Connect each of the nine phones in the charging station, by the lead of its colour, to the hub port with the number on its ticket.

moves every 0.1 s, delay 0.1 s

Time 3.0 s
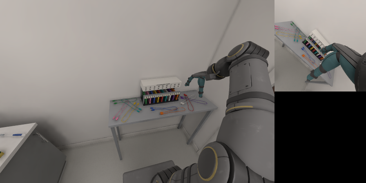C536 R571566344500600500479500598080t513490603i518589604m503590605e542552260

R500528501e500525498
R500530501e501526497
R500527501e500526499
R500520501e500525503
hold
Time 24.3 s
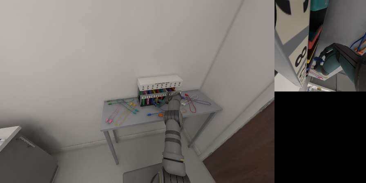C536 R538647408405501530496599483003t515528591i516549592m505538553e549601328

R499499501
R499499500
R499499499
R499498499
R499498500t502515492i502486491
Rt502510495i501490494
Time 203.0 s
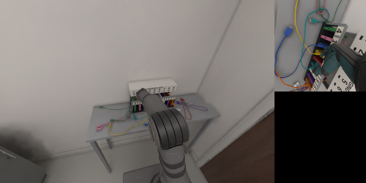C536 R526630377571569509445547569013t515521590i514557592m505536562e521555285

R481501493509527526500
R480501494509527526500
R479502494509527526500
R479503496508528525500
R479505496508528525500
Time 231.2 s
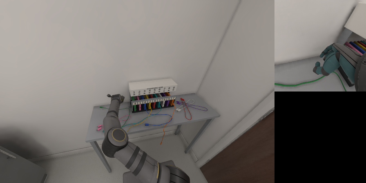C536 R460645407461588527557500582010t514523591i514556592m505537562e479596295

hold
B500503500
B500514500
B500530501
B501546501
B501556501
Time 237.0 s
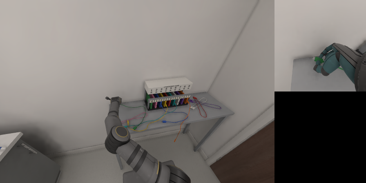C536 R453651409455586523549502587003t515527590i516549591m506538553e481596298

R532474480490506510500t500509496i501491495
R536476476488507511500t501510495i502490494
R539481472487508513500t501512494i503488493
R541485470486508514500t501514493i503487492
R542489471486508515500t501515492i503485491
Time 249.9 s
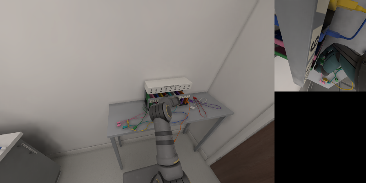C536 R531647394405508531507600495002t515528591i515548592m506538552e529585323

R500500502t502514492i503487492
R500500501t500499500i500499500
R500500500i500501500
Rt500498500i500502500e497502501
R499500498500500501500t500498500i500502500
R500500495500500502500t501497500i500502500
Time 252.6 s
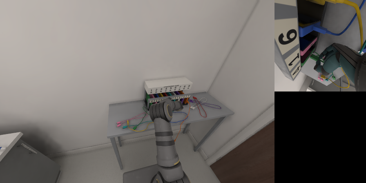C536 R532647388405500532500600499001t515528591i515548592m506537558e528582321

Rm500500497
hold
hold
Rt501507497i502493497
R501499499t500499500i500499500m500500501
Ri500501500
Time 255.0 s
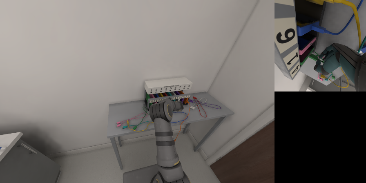C536 R532647387405500532500600499000t515529591i516549592m506536562e528582321

Rt500503500i500495500
Rt500503500i500495500
Rt500501499i500498499
Rt501507496i502493496m500500498
Rt501512493i502489493m500500497
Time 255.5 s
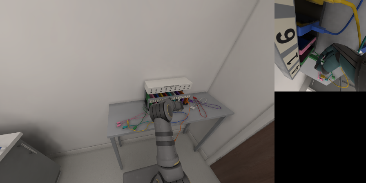C536 R532647387405500532500600499000t515531591i516545592m506536562e528582321

Rt501513492i502488492
Rt501512493m500500497
Rm500500497
Rt501508496i501491495
Rt501505498i501494497m500500497
Rt501505497
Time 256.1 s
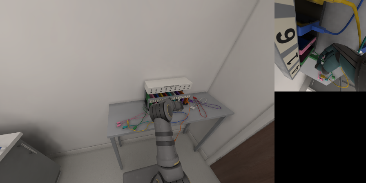C536 R532647387405500532500600499000t515532590i517545592m506536557e528582321

Rt500506497i500493496m500500497
hold
Rm500501498
R500500501
hold
R499500502
Rt501507496i501492495
R498500503t501508495i501491494
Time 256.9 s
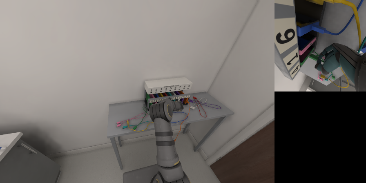C536 R532647387405500532500600499000t515532590i516545592m506537553e528582321

R498500504t501510495i501490494
R498499506t502511494i502489493
R499499508t501512493i501488492
R499498509t502512493
R499500510
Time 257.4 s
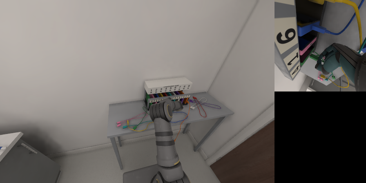C536 R532647388405501532500600499000t514533590i516545592m506537553e528582322

R497501511
R497501510
R496500510
hold
R497500510
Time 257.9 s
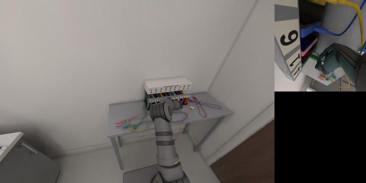C536 R532647390405501533500600499000t514532590i516545591m506537553e528583323

R497500509
R498500507
hold
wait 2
R498500505t502510495i502490494
R499500503t501502498i500498498m500499504
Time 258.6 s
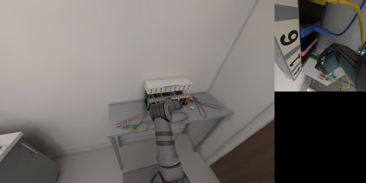C536 R532647389405501533500600499000t514532590i516545591m506537553e529582322

R499500502500500500500t500493501i499508500m499501506
R500500500t500490501i498512500m499499509
Rt500489501i498513501
R502500499m500499503
R507499497t500497500i499502500m500500501
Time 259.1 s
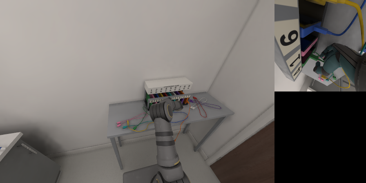C536 R532647388406501533500600499012t514522590i514558592m505536562e529582321

R511497495i500499500
R512490491t500501500e502496498
R511481488
R508468483
R506460480
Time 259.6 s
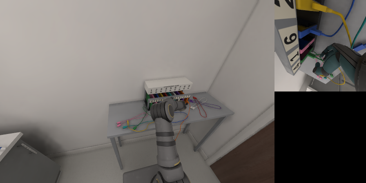C536 R537642384406501533500600499012t514522590i514557592m505536562e529579319

R505461478
R504469479
R503482485
hold
hold
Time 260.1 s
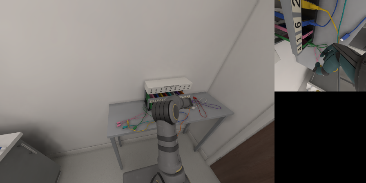C536 R538630376406501533500600499012t514522590i514557592m505536562e529570311

hold
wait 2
R496500500502497499500i500499500
R492500500505494497500t501504498i501495498m500500499
R484501499510490493500t500501499i500498499m500500501e489498496
R477502498515486490500t500500501i500500501
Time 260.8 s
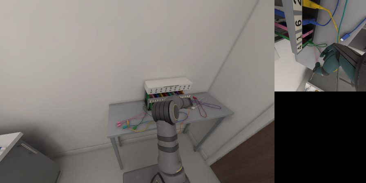C536 R536630376404501529502600502009t514524590i515555591m505536562e528570311

R470503498519482487500t500499501i500502501m500500501
R467503497521479486500
R465504498523478486500
R465505497523477486500
R464505497524477486500
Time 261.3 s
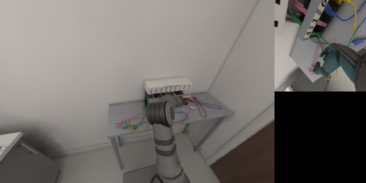C536 R523632374401516503516592535010t514523590i515556592m505536563e521566305

R464506496524478486500
R464506496524478487500e487493485
R464507496524478487500
R464508497524478488500
R463508496524478488500
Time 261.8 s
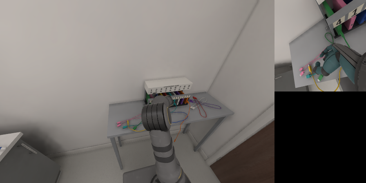C536 R507635372410539480515569571010t514523590i515556592m505536563e516563298

R463509495524478488500
R463509495524477488500
R463509495524477489500
R463509495525477490500
R463509494525477490500e491499491
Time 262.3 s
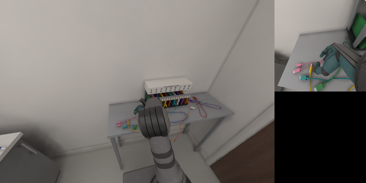C536 R491640369428563471495537593010t514523590i515556592m505536563e514561293

R463510494524478490500
R465509494523479491500
R468508495520481492500
R477506496516485494500
R483504497511490496500
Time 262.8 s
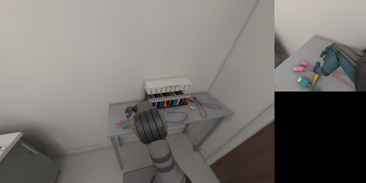C536 R476645367447581476468507594010t514523590i515556592m505536563e510561291

R492502499506495498500
hold
R500500500
hold
hold
hold
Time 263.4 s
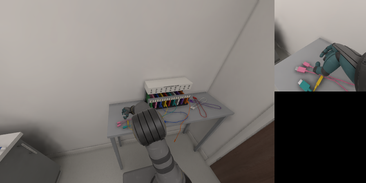C536 R473646366451585479462501592010t514523590i515556592m505536563e510561290

R492505497
R482510492
R469517486
R463521483
R461523482
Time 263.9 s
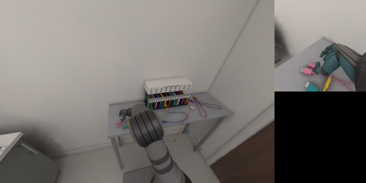C536 R464651362451585479462501592010t514523590i515556592m505536563e507562290

R464522484501500500500
R474519488
R486516494e485509501
R496513498e489508502
R502511501
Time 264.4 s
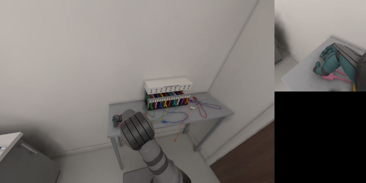C536 R454660358451585480462500592010t514523590i515556592m505536563e500566290

R507507503
R511503505
R515500506
R516500507
R517500507
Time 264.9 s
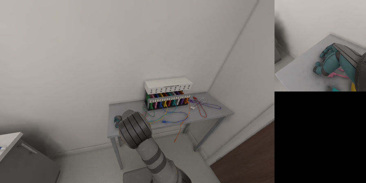C536 R458661359451585480462500592010t514523590i515556592m505536563e500567292

R517500507
R515500506
R512500505
R507501503
R503501502
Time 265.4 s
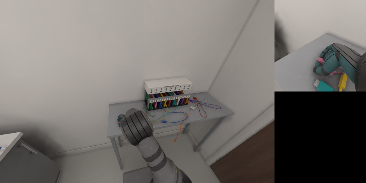C536 R464662362451585480462500592010t515523590i515556592m505536563e501567294

hold
R501501500
R501501500
Rt499499500m500501500
hold
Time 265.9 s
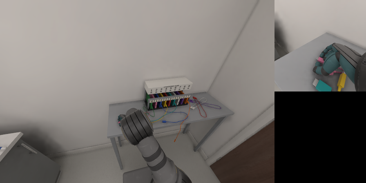C536 R464662362451585480462500592010t515523590i515556591m505536562e501567294

Ri499500500
R504500502
R507500504
R510499505
R510499505
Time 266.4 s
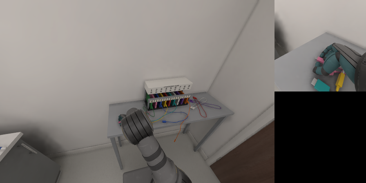C536 R465662363451585480462500592011t514522590i514556591m505537562e502567294

R507500503
R504501502t499500501
hold
R501501501t499501501
hold
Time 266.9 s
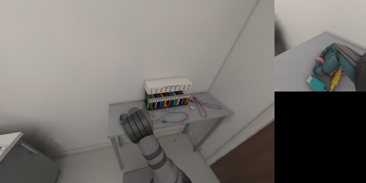C536 R467662364451585480462500592011t515523591i514556592m505537562e502568295

hold
Rt499501500
Ri500499500
Rt500505500i501495500
R500501502
Ri501495500
